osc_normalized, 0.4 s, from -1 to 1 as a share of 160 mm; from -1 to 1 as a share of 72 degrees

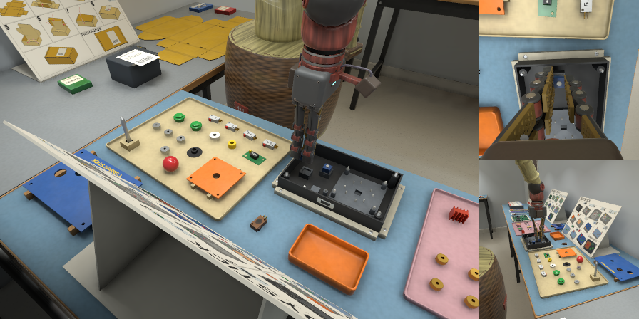R 356 351 73, 0 -2 -100, -98 -21 0, 14. Camera 764 599 457, -51 -55 -66, -72 69 -1

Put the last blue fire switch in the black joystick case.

[-0.002, 0.020, -0.117, 0.000, 0.000, 0.000, 0.86]
